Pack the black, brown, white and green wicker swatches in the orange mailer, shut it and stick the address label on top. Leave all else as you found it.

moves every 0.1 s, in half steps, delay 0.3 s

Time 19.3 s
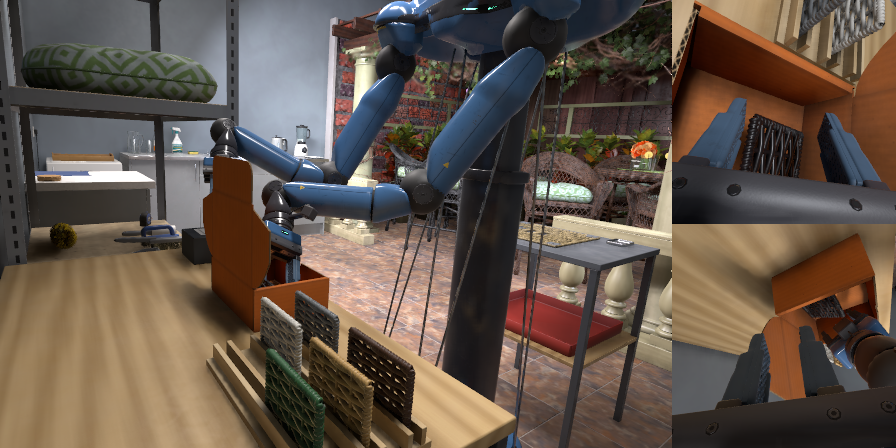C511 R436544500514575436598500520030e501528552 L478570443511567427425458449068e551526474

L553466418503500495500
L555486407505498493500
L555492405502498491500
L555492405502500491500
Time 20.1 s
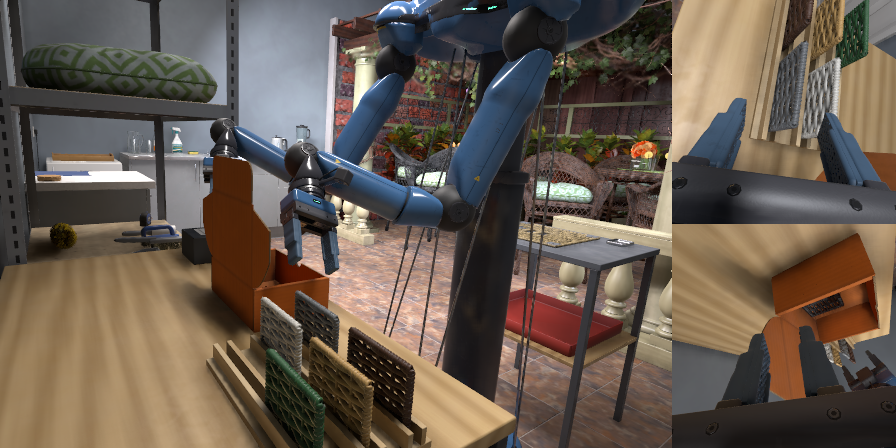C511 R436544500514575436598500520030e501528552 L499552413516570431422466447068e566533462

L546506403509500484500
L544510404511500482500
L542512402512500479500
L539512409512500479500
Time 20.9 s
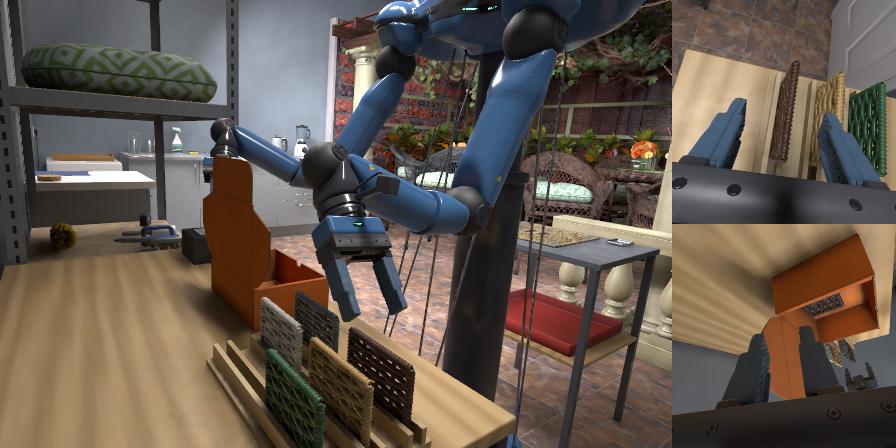C511 R436544500514575436598500520030e501528552 L520555371534574442417495444068e564530446

hold
hold
hold
L504516491502500500476
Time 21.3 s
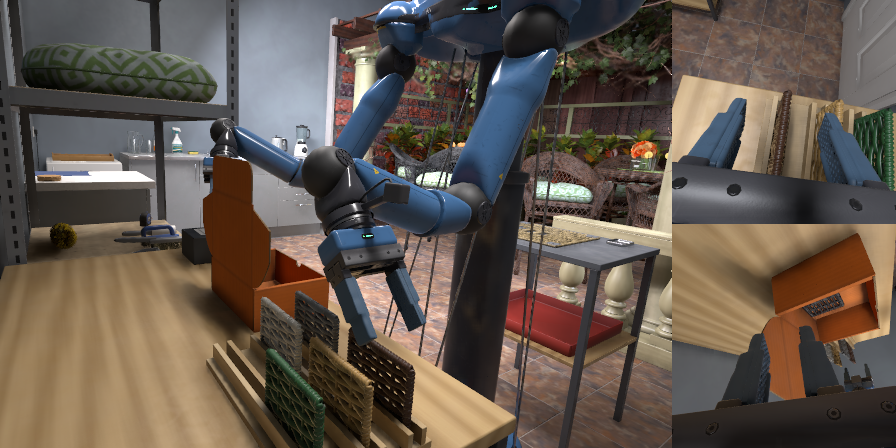C511 R436544500514575436598500520030e501528552 L522556365537574444417500444068e563529444

L509530482
L512534479500502498500
L514534479
L515534481
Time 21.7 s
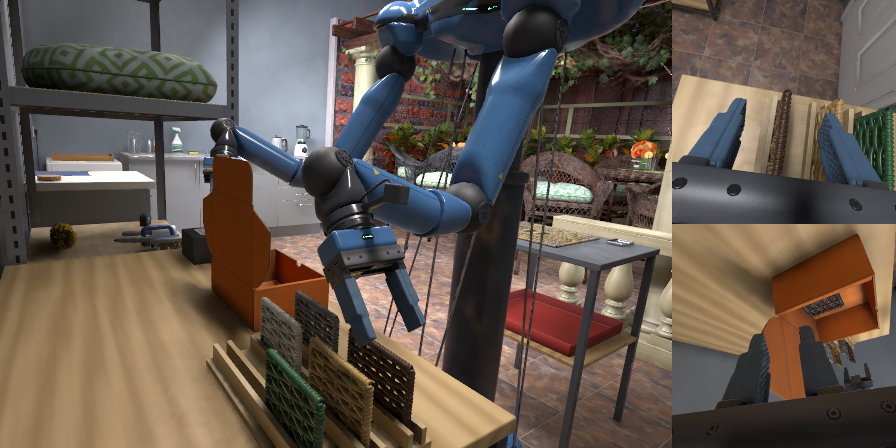C511 R436544500514575436598500520030e501528552 L522558364537575445417500444067e564529443

L511530484
L506518489
hold
hold
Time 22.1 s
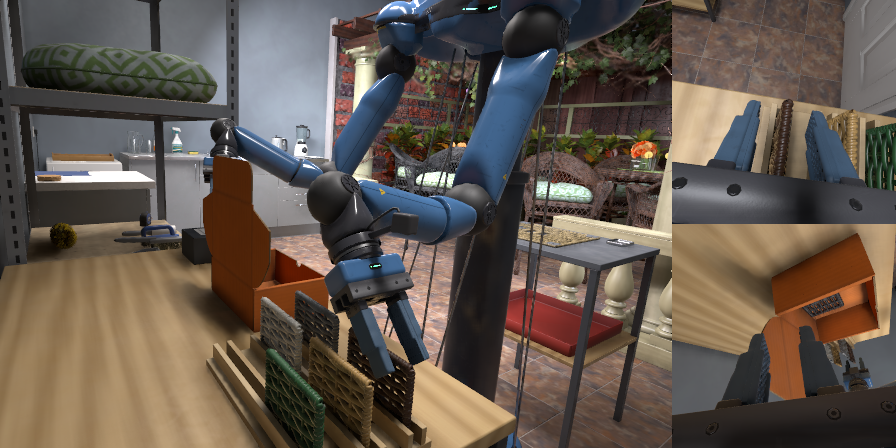C511 R436544500514575436598500520030e501528552 L525565360537574444417501445044e565529442

hold
L500500502500500500464
hold
hold
hold
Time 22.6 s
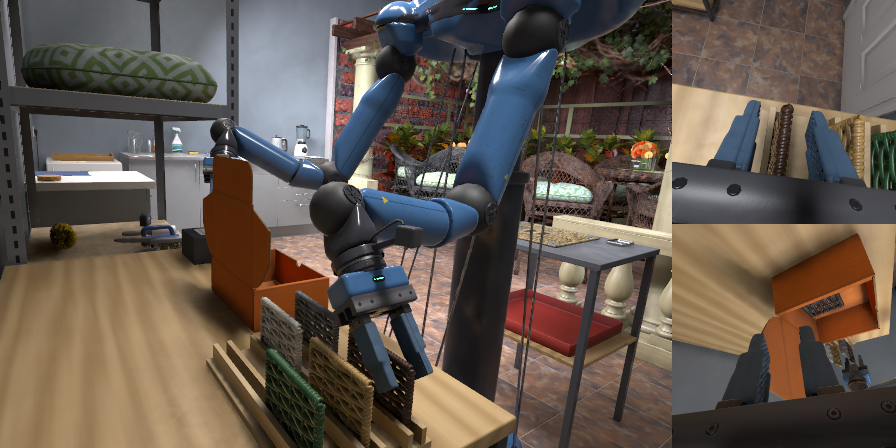C511 R436544500514575436598500520030e501528552 L525567359537574444417500445044e565529442

hold
hold
hold
hold
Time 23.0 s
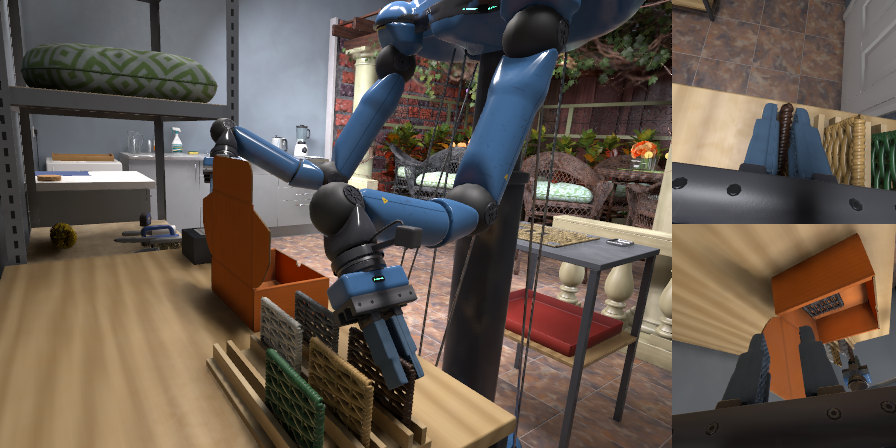C511 R436544500514575436598500520030e501528552 L525567359537574444417500445015e565529442

L500484500
L500456500
L500428500499500504500
L502410502497500507500
L499408515492500510500
L489416535489500515500
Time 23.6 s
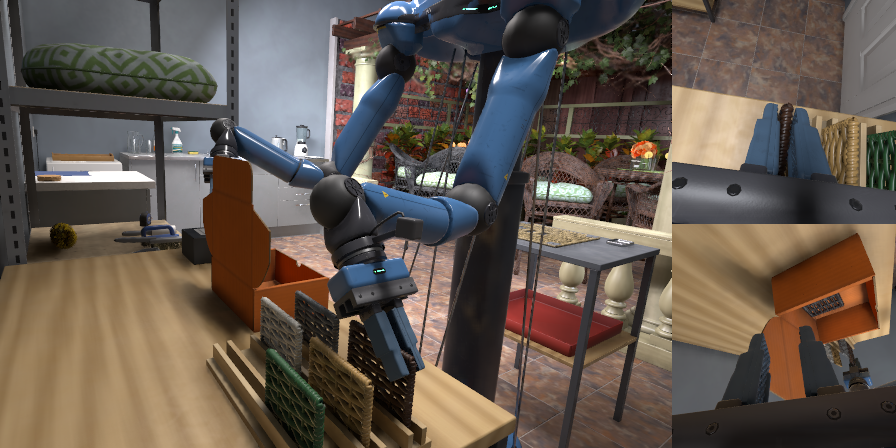C511 R436544500514575436598500520030e501528552 L525563359537574444416500445014e565529442

L478440562487500519500
L467470582487498519500
L462490593487498519500
L458498598487500519500
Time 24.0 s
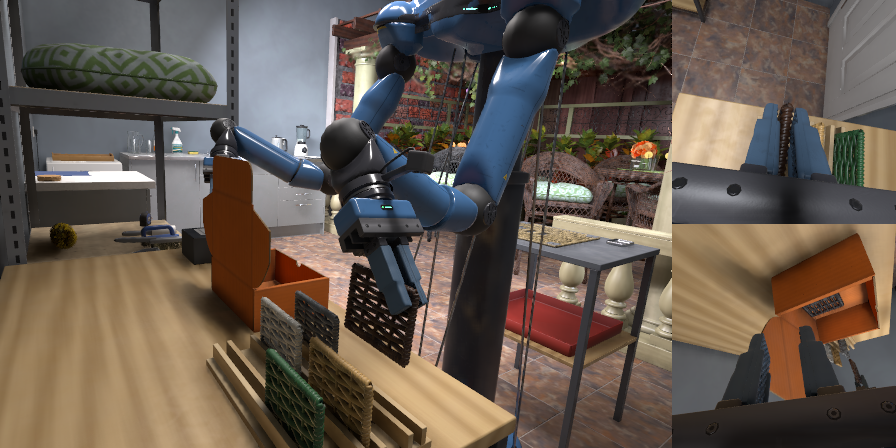C511 R436544500514575436598500520030e501528552 L524544362530574440417490446014e565530443

L458498598489500518500
L458498596489500518500
L454502595489500516500
L447506592489500516500
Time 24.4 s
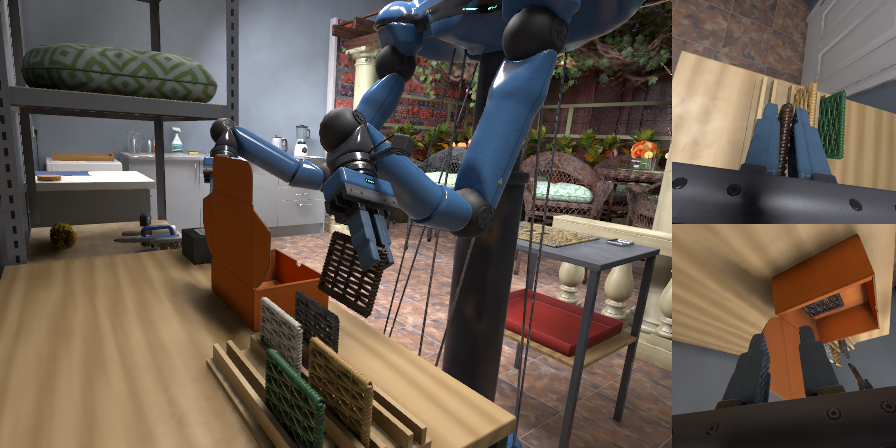C511 R436544500514575436598500520030e501528552 L515539385519571432420471448014e569534456

L442510589491500516500
L438512586493500514500
L436512586492500512500
L437514584492500512500
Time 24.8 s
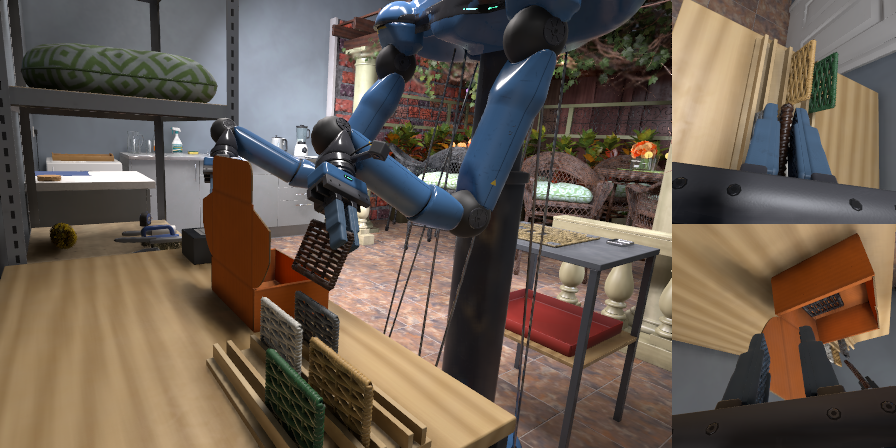C511 R436544500514575436598500520030e501528552 L504540406510566426425456451014e569534463

L437514584493500514500
L437512584493500514500
L442510579494500511500
L452510567496500509500
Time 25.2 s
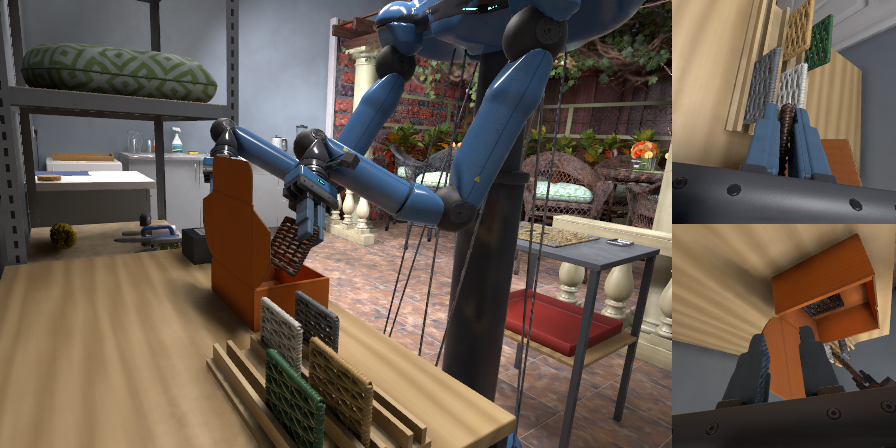C511 R436544500514575436598500520030e501528552 L490543425504562422430446454014e563532469

L468506545497502507500
L485502519499502504500
hold
hold
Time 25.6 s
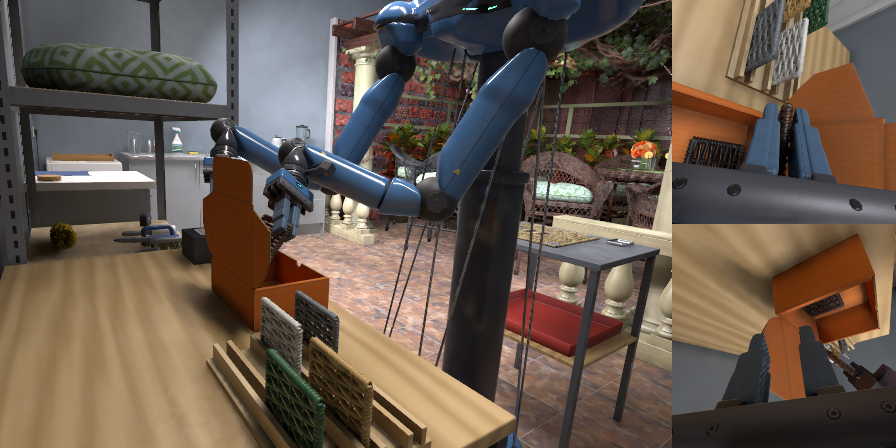C511 R436544500514575436598500520030e501528552 L479545439500558419434439456014e556529474

hold
hold
L496526503
L493556505
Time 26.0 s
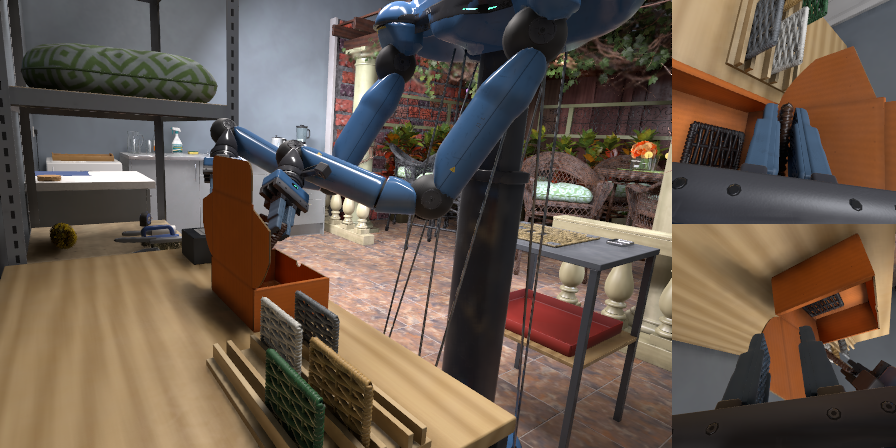C511 R436544500514575436598500520030e501528552 L477545442498558418435437457014e555528475

L491574506
L489576506
L491564504
L490548502
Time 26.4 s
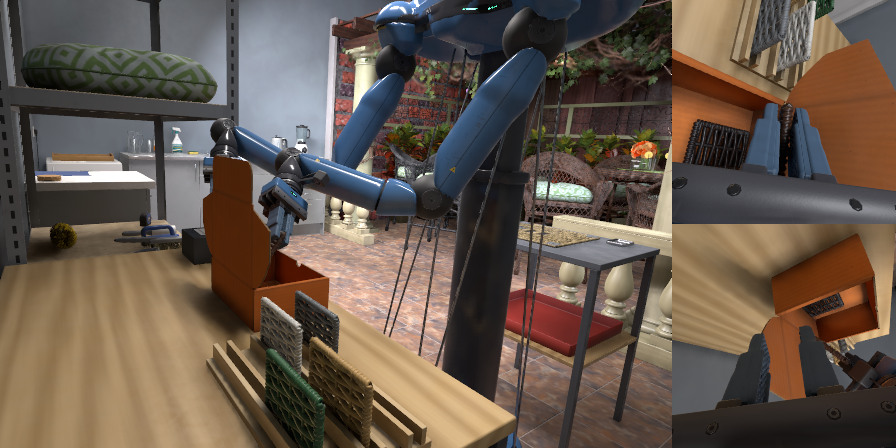C511 R436544500514575436598500520030e501528552 L476554443498558418435437457014e555528475

L489534496
L488522492
L491512496
L498504498
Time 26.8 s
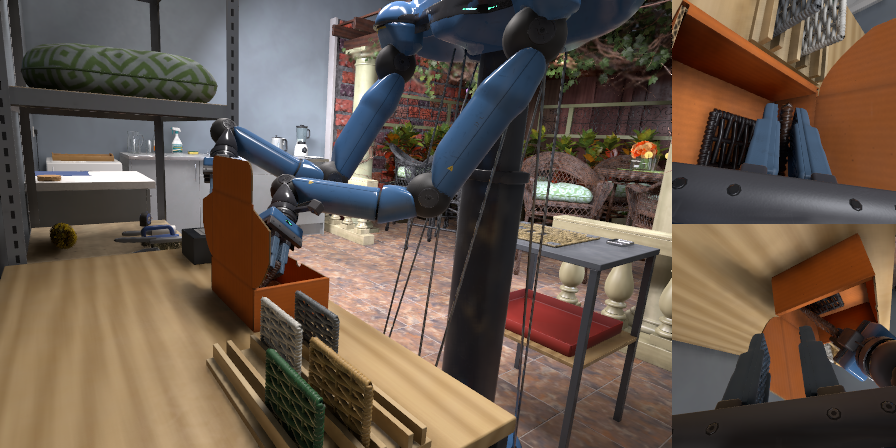C511 R436544500514575436598500520030e501528552 L474566443498558418435437457014e554527475

hold
hold
L500498500500500500540
L500498500500500500540
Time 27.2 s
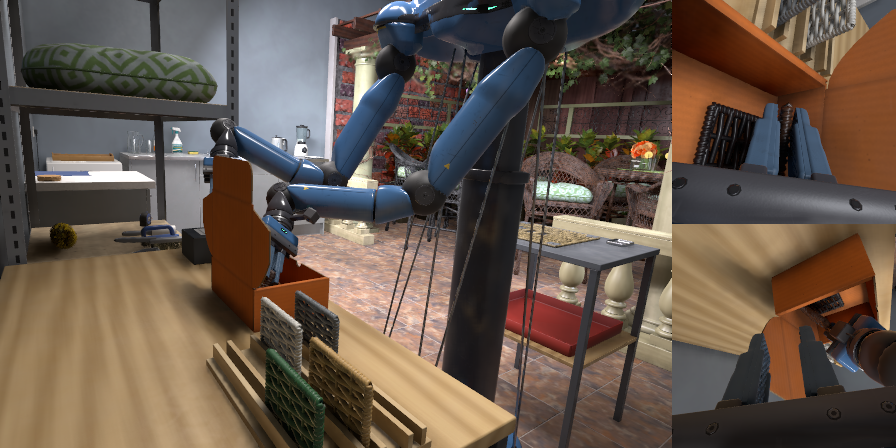C511 R436544500514575436598500520030e501528552 L472569442498558418435437457014e552526475

L500500500500500500540
L502500500500500500540
L500498500500500500540
L500498500500500500540
L500500500500500500540
L502500500500500500540
L500498500500500500531
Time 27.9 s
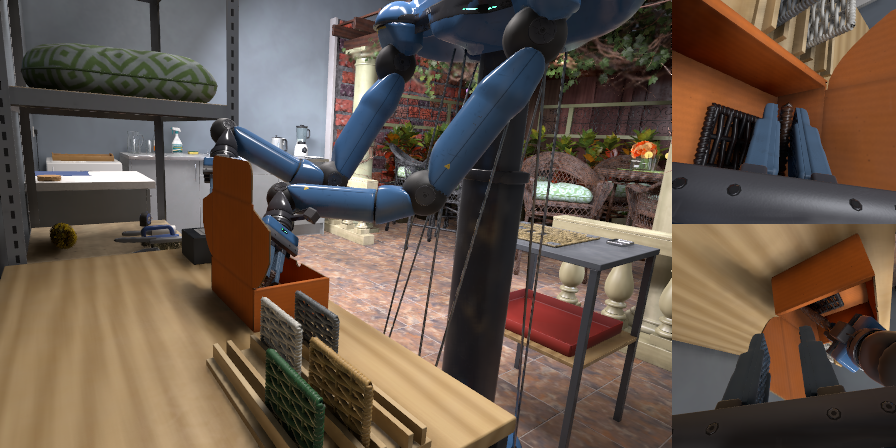C511 R436544500514575436598500520030e501528552 L472569442498558418435437457015e552526475

hold
L500500500
hold
hold
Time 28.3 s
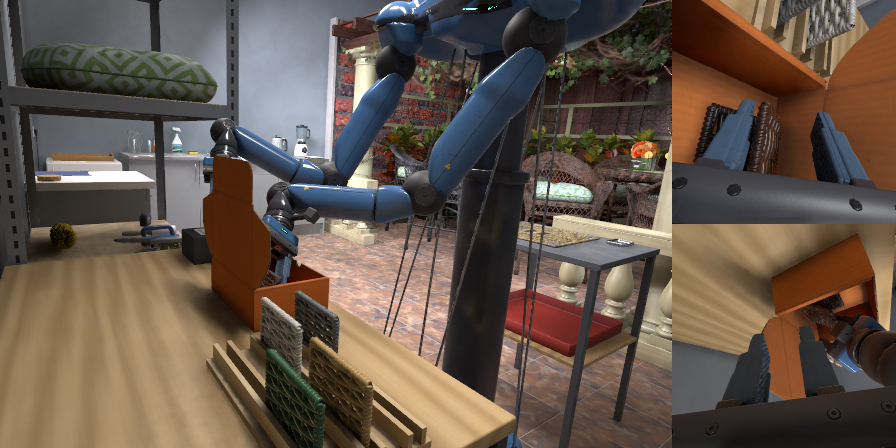C511 R436544500514575436598500520030e501528552 L472569442498558418435437457054e552526475

hold
L505500503505500495500
L509504506511500484500
L514506509516500476500
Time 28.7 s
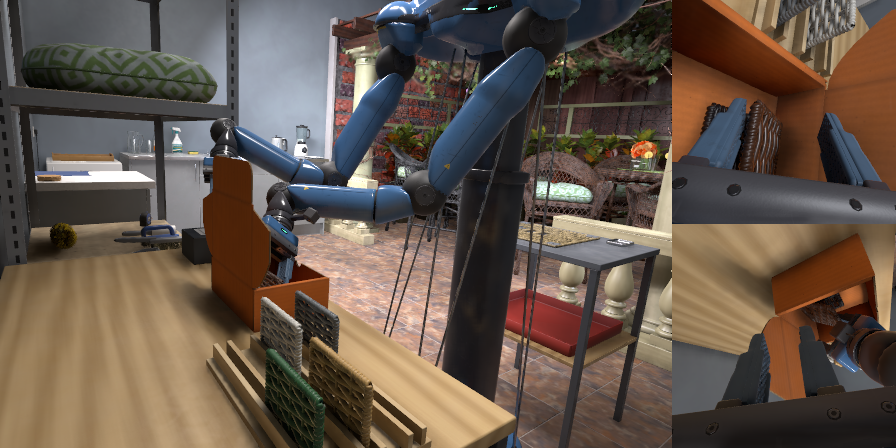C511 R436544500514575436598500520030e501528552 L472569442498558418435437457068e552526475

L516504511519500472500
L520480508516500476500
L523440504506500491500
L532422485502500500500
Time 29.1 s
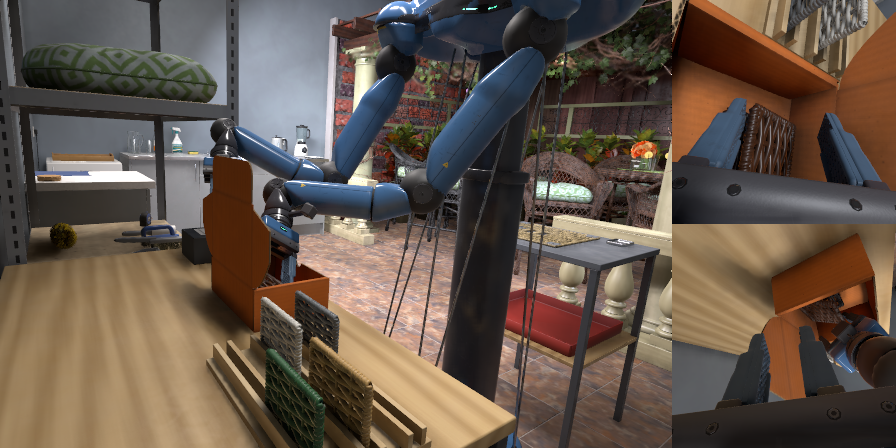C511 R436544500514575436598500520030e501528552 L475570444506565424427451452068e550526475

L544434456505500503500
L551456429509502502500
L552478414510504500500
L553492408512504498500
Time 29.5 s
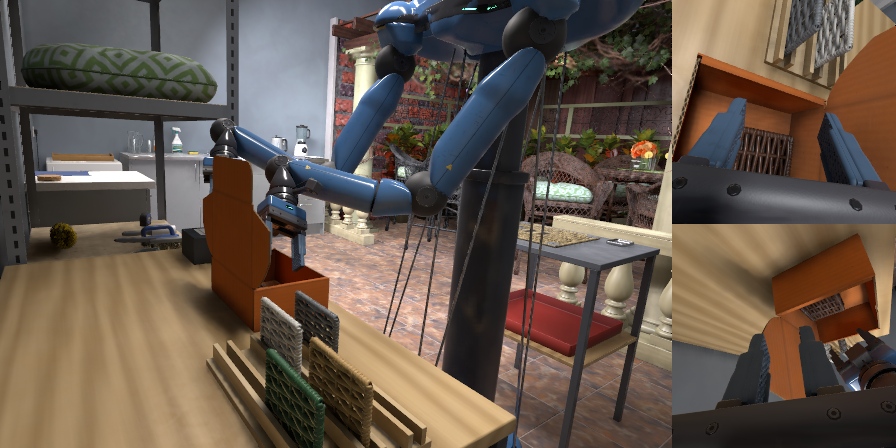C511 R436544501514575436598500520030e501528552 L481558442510569428424459450068e552527474

L553494406512502498500
L553494408512502498500
L553494410514504497500
L547496407513504495500
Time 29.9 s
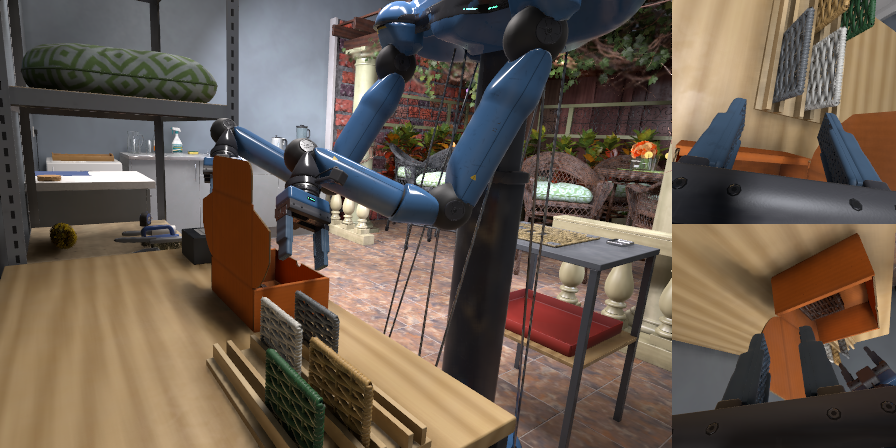C511 R436544500514575436598500520030e501528552 L492554423509575435422464448068e563532466

L534500404515504491500
L502506408517502484500
L465514417520500478500
L444516434519500474500
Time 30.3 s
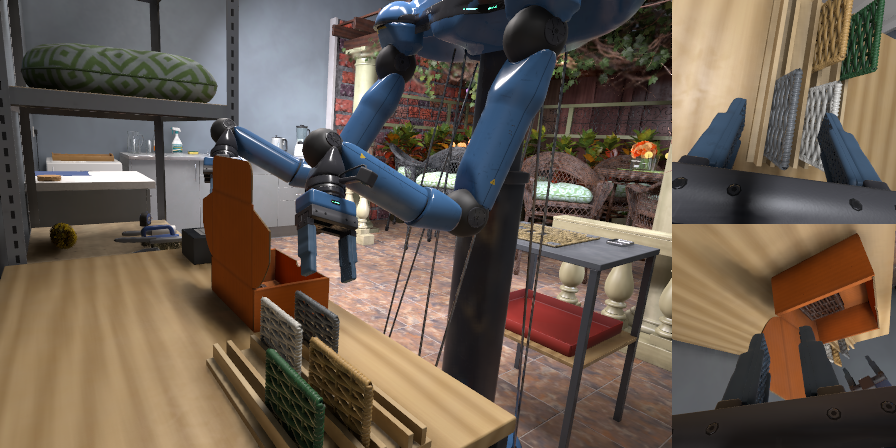C511 R436544500514575436598500520030e501528552 L503553402509582443420472447068e569534459

L443514448516502476500
L459508469511502484500
L482502489505500493500
L496498501
